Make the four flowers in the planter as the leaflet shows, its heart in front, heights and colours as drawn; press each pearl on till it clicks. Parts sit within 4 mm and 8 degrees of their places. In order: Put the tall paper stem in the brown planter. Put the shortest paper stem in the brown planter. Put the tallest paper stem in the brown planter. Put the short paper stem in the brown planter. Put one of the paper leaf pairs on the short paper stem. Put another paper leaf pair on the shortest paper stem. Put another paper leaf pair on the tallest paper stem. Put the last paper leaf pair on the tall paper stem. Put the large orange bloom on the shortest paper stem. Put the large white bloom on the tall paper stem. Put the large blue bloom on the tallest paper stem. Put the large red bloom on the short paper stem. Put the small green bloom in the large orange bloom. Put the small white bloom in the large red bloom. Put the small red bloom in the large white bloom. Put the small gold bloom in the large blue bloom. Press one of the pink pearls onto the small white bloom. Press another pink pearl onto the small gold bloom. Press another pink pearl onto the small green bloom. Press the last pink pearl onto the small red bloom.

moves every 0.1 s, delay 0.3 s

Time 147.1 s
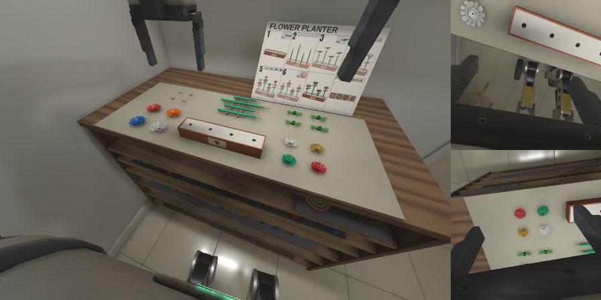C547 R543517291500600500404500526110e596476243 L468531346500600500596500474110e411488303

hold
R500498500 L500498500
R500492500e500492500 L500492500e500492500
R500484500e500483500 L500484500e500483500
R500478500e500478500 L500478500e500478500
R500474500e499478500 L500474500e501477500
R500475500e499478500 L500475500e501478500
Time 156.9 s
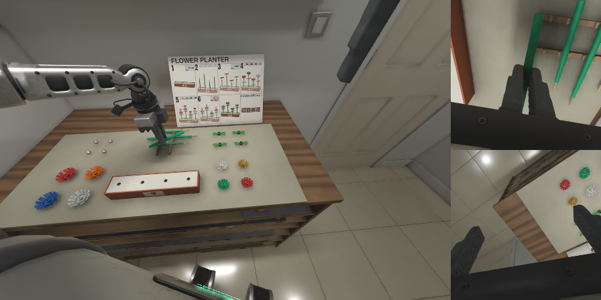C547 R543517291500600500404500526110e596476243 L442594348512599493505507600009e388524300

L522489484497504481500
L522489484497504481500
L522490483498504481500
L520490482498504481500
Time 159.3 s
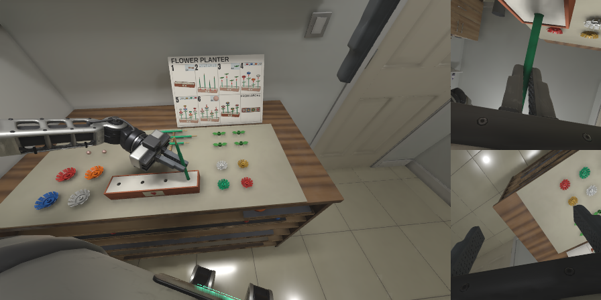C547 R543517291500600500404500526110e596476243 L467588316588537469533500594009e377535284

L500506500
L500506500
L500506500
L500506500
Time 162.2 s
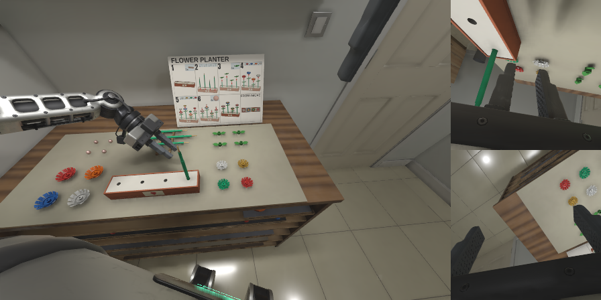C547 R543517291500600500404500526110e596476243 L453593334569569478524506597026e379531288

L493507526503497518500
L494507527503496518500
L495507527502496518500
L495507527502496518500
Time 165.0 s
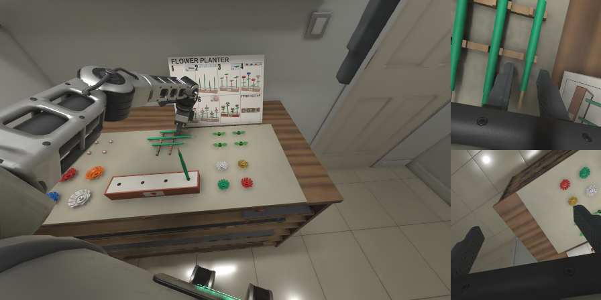C547 R543517291500600500404500526110e596476243 L442612383463593497492500600029e437536323

hold
L500500500
hold
hold
hold
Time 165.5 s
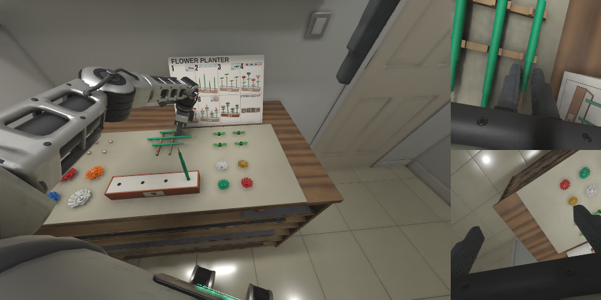C547 R543517291500600500404500526110e596476243 L442613384463593497492500600007e437536323

L500495500500500499500
L501486500500500497500
L502477499499501492500
L503471499498503486500
Re500501500 L504471495497504482500e469478494
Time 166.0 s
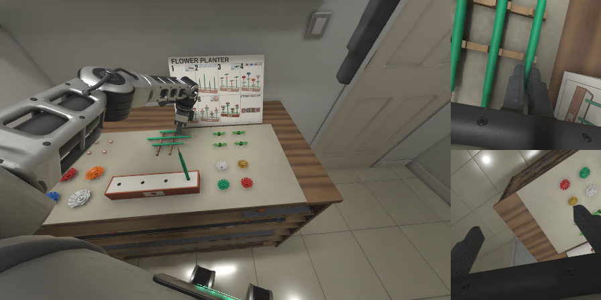C547 R543517291500600500404500526110e596476243 L442612384463593497492500600007e436536323

L504475488497504481500
L504481481497504481500
L503486474498504481500
L503489468498504482500
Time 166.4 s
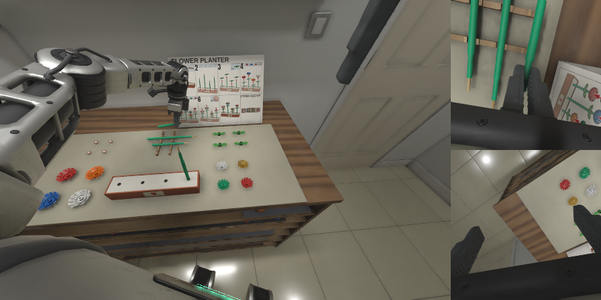C547 R543517291500600500404500526110e596476243 L443601383481598496497504600007e426527321

L503489466497504481500
L503489466497504481500
L503490466497503481500
L503490466497504481500
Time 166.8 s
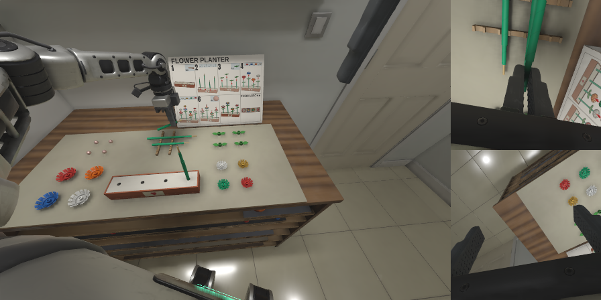C547 R543517291500600500404500526110e596476243 L445594372508599493504506600007e406523314

L502490466497504481500
L502489466497504481500
L502489466497504481500
L502488466497504481500
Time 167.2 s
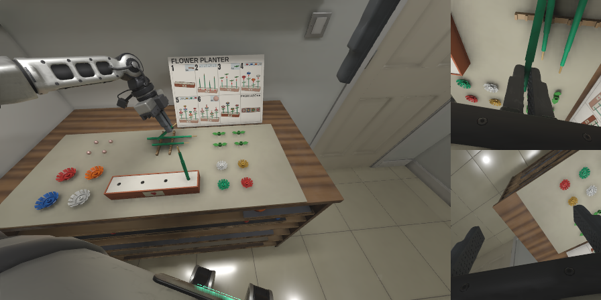C547 R543517291500600500404500526110e596476243 L446589357535593488512508599007e390525302

L502488466497504481500
L502489466497504481500
L502491466497505481500
L503493466497505481500
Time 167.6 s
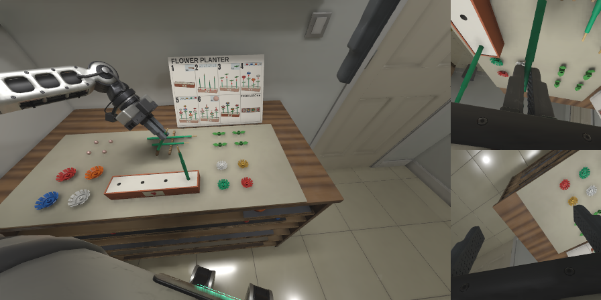C547 R543517291500600500404500526110e596476243 L447584342559579482520507598007e380528290

L504495465497504481500
L504499467497503483500
L504503471498503485500
L503506480499503489500
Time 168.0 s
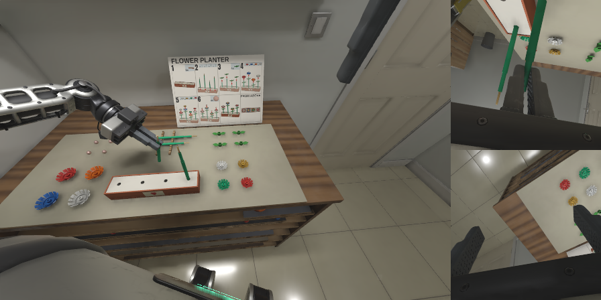C547 R543517291500600500404500526110e596476243 L447580329576561476527504596007e374530278

L501510491499502495500
L500510498
hold
hold
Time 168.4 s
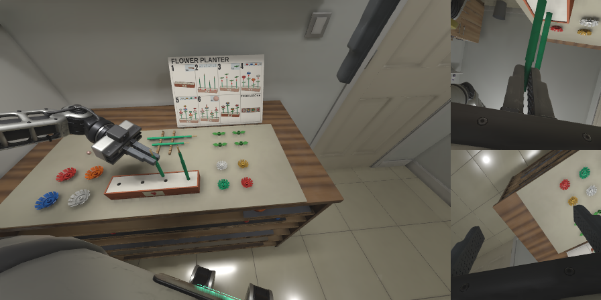C547 R543517291500600500404500526110e596476243 L449580315587539470533500595007e371531272

hold
L500501500
L501502500500500499500
L502504499
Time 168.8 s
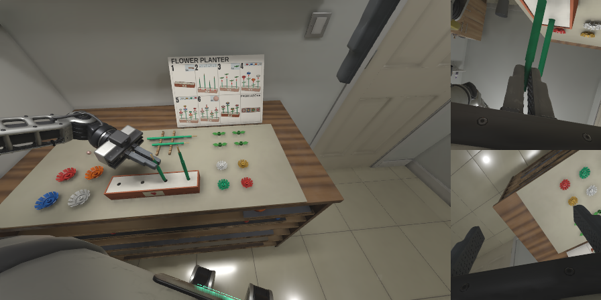C547 R543517291500600500404500526110e596476243 L449583314587538469533500594007e372531273

L501505500
L500505500
L500506500
L500506500
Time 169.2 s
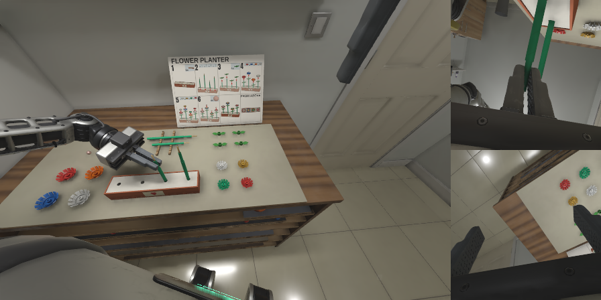C547 R543517291500600500404500526110e596476243 L450584314588537469533500594007e372531274

L500506500
L500505500
L500505500
L500506500
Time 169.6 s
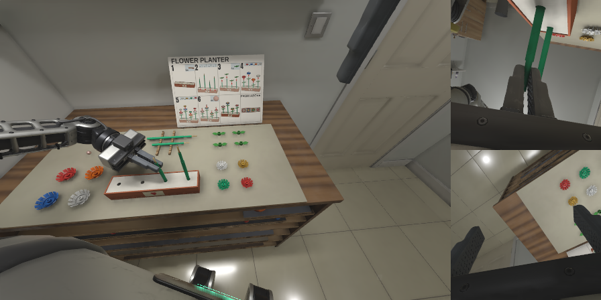C547 R543517291500600500404500526110e596476243 L450586314588537469533500594007e372532275

L500506500
L500506500
L500506500
L500505500
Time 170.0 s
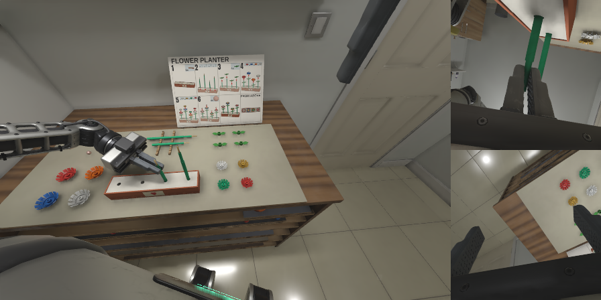C547 R543517291500600500404500526110e596476243 L450589314588537469534500594007e373532276

L500505500
L500504500
L500502500
hold
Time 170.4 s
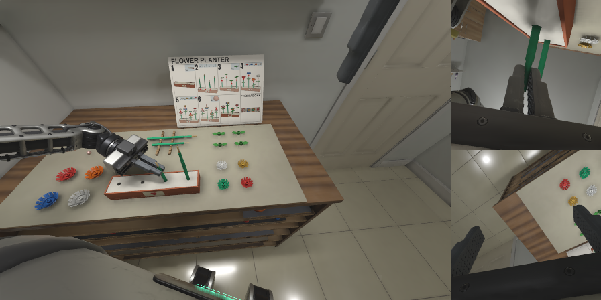C547 R543517291500600500404500526110e596476243 L450591314588537469533500594007e373533277

hold
L500500500500500500513
hold
hold
hold
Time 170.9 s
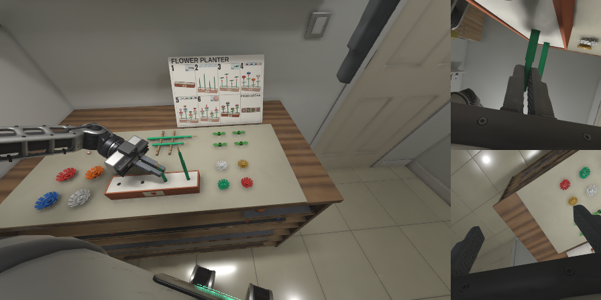C547 R543517291500600500404500526110e596476243 L450592314588537469533500594007e373533277

L495498501
L487495504
L480491511500499504500
L478487517501498509500
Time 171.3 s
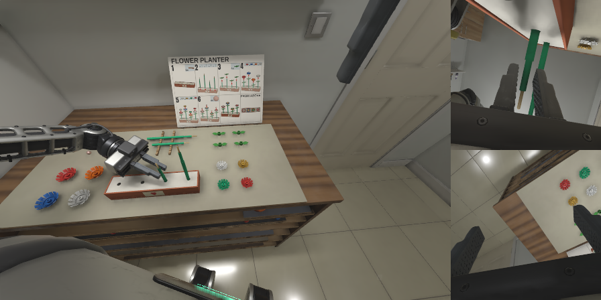C547 R543517291500600500404500526110e596476243 L450592314588537469533500594020e373533277

L477485522502497514503
L478486524502497517500
L478486525502496518500
L478485525502496518500
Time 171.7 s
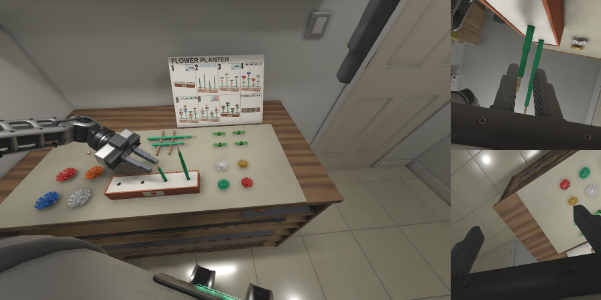C547 R543517291500600500404500526110e596476243 L442588319585543471532501595020e372532275

L477484526502497518503
L477484526502497518500
L478486525502496518500
L479487525503496518500
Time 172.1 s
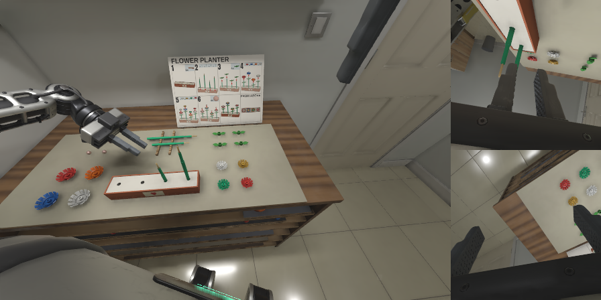C547 R543517291500600500404500526110e596476243 L432582330573565477525506597023e372530275

Re500501500 L481490524503497518500e508491517
L486495524502497518500
L492502523502496518503
L498510522502496518500
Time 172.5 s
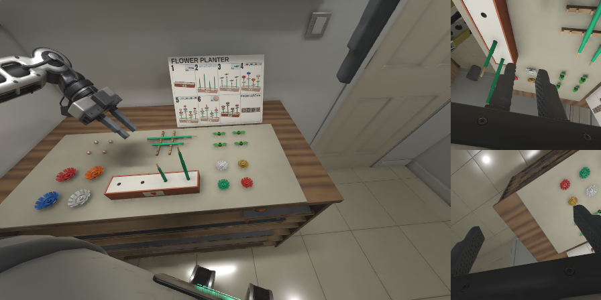C547 R543517291500600500404500526110e596476243 L423575341554583483518508598026e374529280

L503516521503496518500
L508522520503497518500
L511526520502497518500
L512527520502496518500
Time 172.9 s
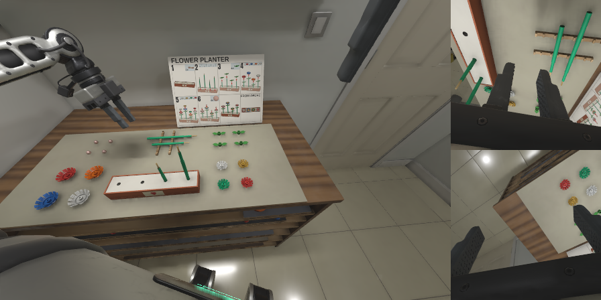C547 R543517291500600500404500526110e596476243 L418576351530595488510509599029e379525289

L513527519503496517500
L513526519503497517500
L512526519503497518500
L513526519503496518500e539503529
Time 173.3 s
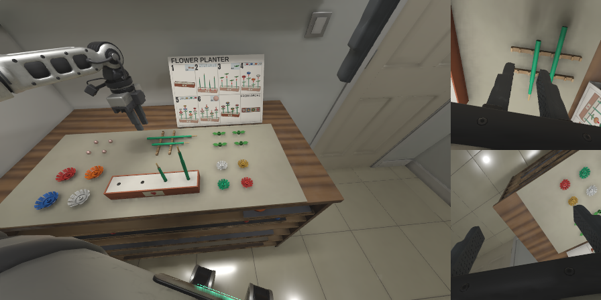C547 R543517291500600500404500526110e596476243 L423586360504600492503508600029e388524300

L512525518503496517500
L510524516502497515500
L507522511501498510500
L503517505
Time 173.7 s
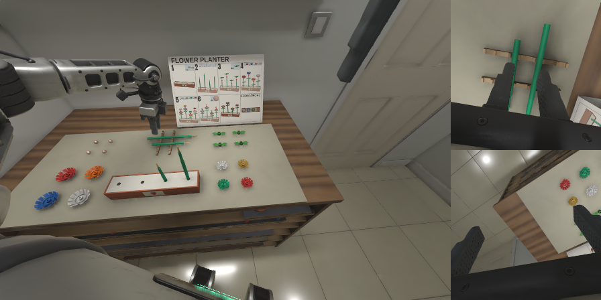C547 R543517291500600500404500526110e596476243 L428598368478597496496504600029e403526312

L501510501501500501500
hold
hold
hold
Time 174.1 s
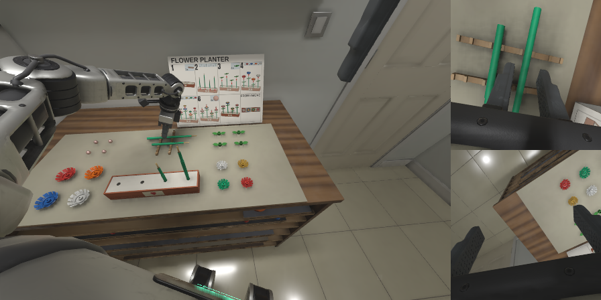C547 R543517291500600500404500526110e596476243 L432607373463593496492501600029e415530318

hold
L499506499
L499511499
L499511499
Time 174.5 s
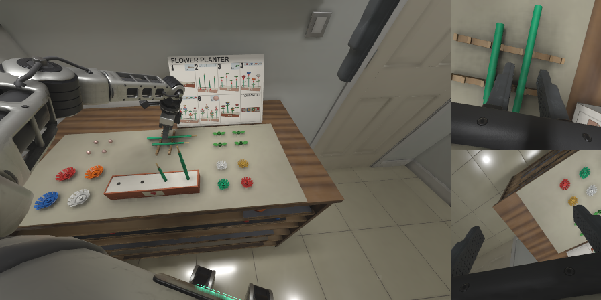C547 R543517291500600500404500526110e596476243 L432608373463593497492500600029e415531318

L500507500
hold
hold
L501500500500500500471
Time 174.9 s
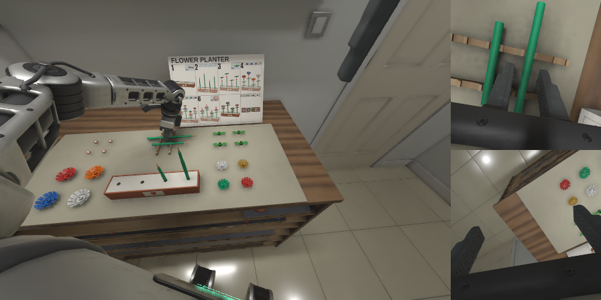C547 R543517291500600500404500526110e596476243 L431612373463593497492500600029e415532318

hold
L500500500
hold
L500498500
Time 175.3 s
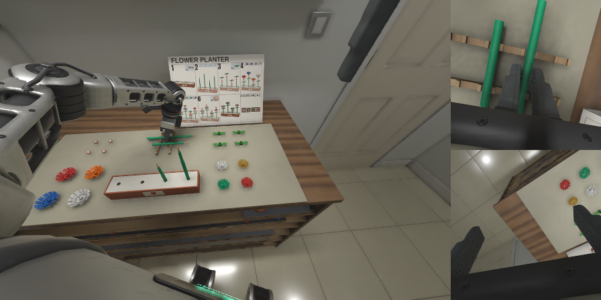C547 R543517291500600500404500526110e596476243 L432612373463593497492500600009e416533318

L500491500500500498500
L501482500499501495500
L503475499498502489500
L503472499498503484500
L503474495498504482500
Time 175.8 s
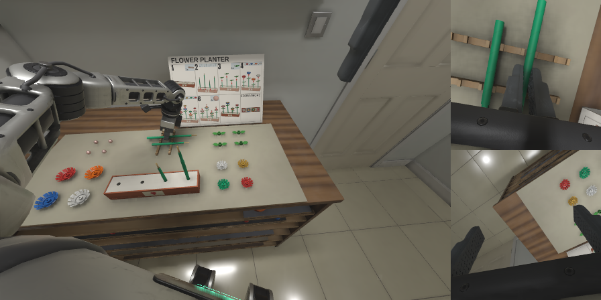C547 R543517291500600500404500526110e596476243 L432611373464593497492500600009e415532318

L502478489498504481500
L501482482497504481500
L499486476497504481500
L498489473497504481500
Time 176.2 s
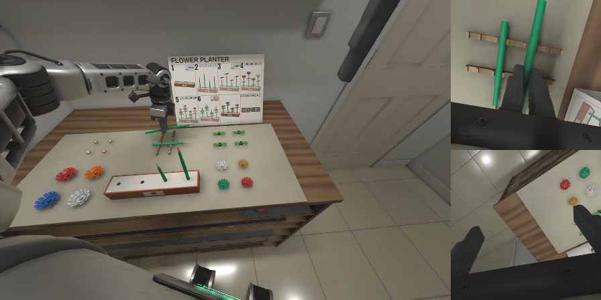C547 R543517291500600500404500526110e596476243 L433599372484599496497504600009e406528314

L498490471497504481500
L498489471497504481500
L497489471497504481500
L497489470497504482500
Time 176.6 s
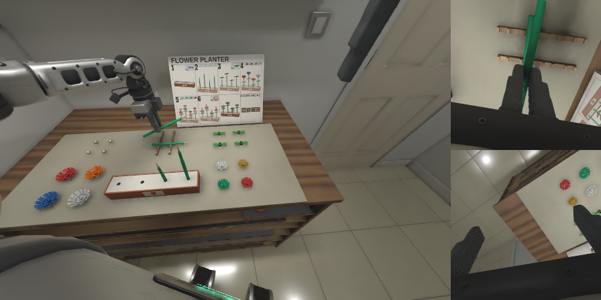C547 R543517291500600500404500526110e596476243 L433593362512599492505507600009e392527304

L497489470497504482500
L497488471498504481500
L497488471497504481500
L497487470497504481500
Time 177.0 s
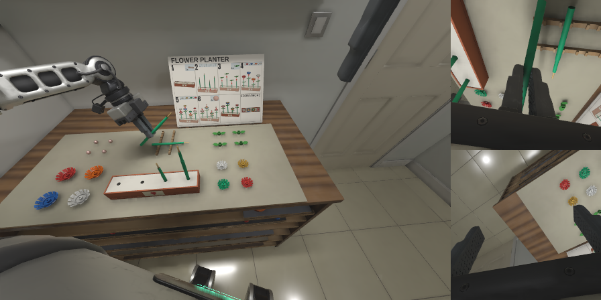C547 R543517291500600500404500526110e596476243 L431588349538591487513509599009e381529291

L498488470497504481500
L499490470497504481500
L500493469497504481500
L502495469498504481500
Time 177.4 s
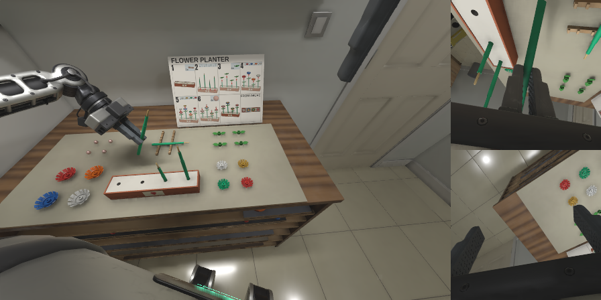C547 R543517291500600500404500526110e596476243 L430582336561576481522507597009e374530279

L503497469498504482500
L503501472497504484500
L503504477498503486500
L502508487499502492500
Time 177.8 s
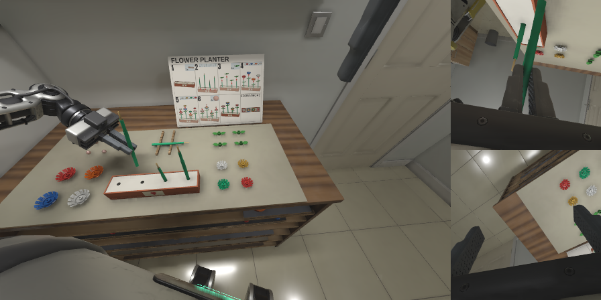C547 R543517291500600500404500526110e596476243 L430579323579555474529503596009e370530269

L500510495499501497500
L500508499
hold
hold
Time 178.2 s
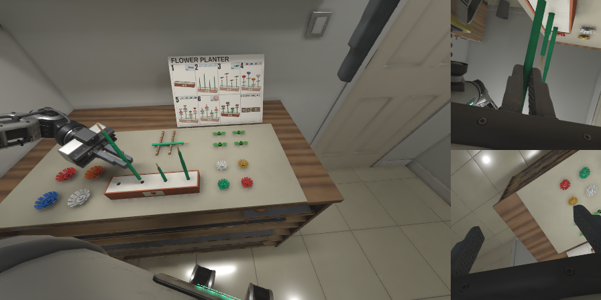C547 R543517291500600500404500526110e596476243 L431580313587538469533500594009e369529266

hold
hold
L501502500
L501504500
L500505500
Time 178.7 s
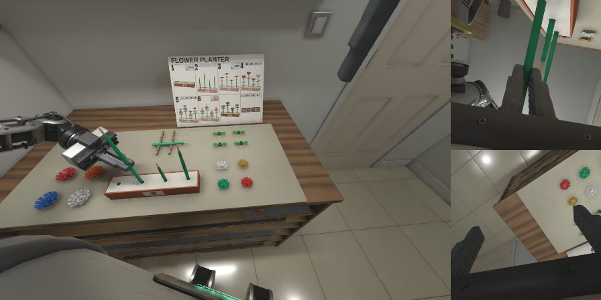C547 R543517291500600500404500526110e596476243 L431582313587537469533500594009e370530267

L500505500
L500506500
L500506500
L500506500
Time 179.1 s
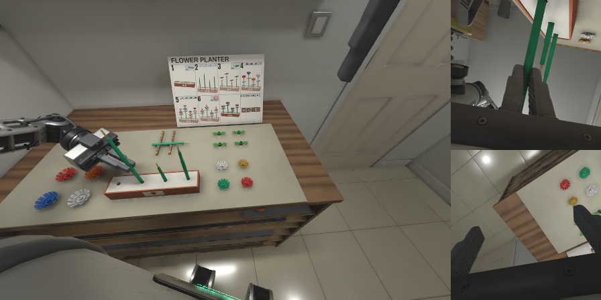C547 R543517291500600500404500526110e596476243 L431584313587537469533500594009e370530267

L500506500
L500506500
L500505500
L500505500
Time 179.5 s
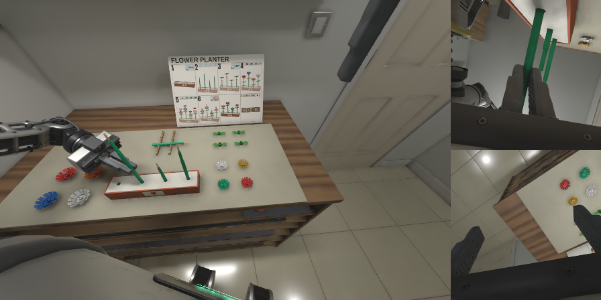C547 R543517291500600500404500526110e596476243 L431587313587537469533500594009e370530268

L500506500
L500506500
L500505500
L500505500
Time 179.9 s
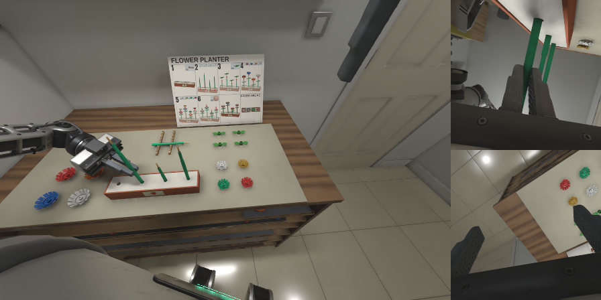C547 R543517291500600500404500526110e596476243 L431589313587537469533500594009e370531269

L500504500
L500502500
hold
hold
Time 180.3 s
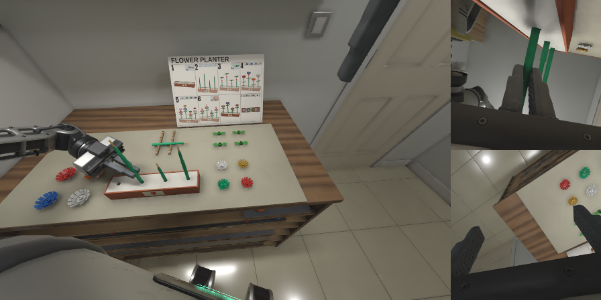C547 R543517291500600500404500526110e596476243 L431591313587537469533500594009e371531271

L500500500500500500512
hold
hold
hold
L496498502
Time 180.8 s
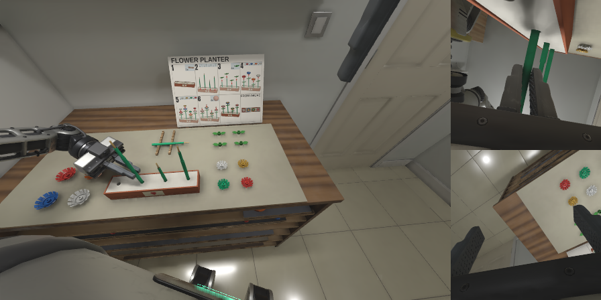C547 R543517291500600500404500526110e596476243 L431592313587537469533500594021e371531271

L488495505500500501500
L483493510501499504500
L485494515501498509500
L488497519501497514504
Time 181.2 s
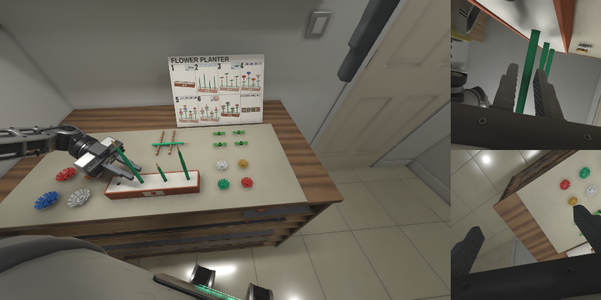C547 R543517291500600500404500526110e596476243 L431592313587537469534500594021e371531271

L491499521502497516500
L493499521503497517500
L495500521502496518500
L497502521502496518504
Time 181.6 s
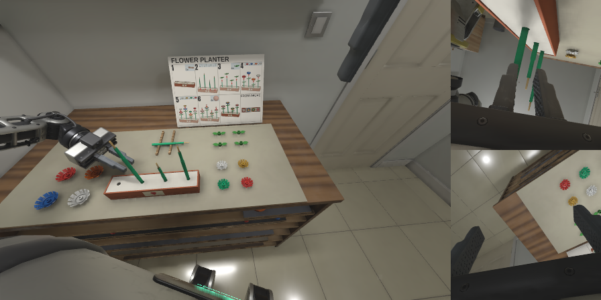C547 R543517291500600500404500526110e596476243 L424589319583549472531503595025e371531270

L499503521503496518500
L501505520503496518500
L503507519502496518500
L505508519502496518500
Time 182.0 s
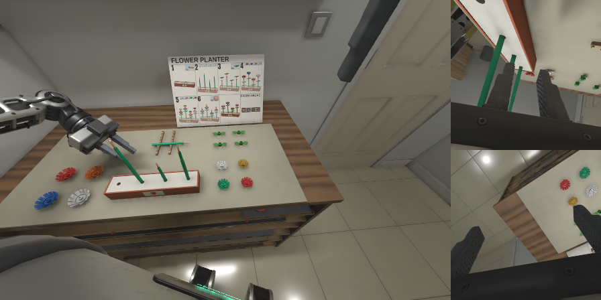C547 R543517291500600500404500526110e596476243 L422589328568570478524507597029e371530273

Re500500500 L507510518502497518500e508497519
L507510518503497518500
L507509519503496518500
L507510517502496518500
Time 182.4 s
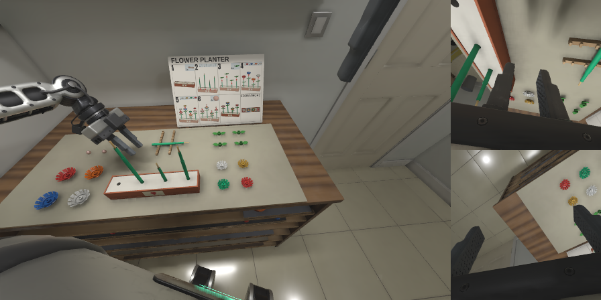C547 R543517291500600500404500526110e596476243 L423592337548586484516509598029e374531279

L507509518502496518500
L507508518502496518500
L507508518503497517500
L506508518503497518500
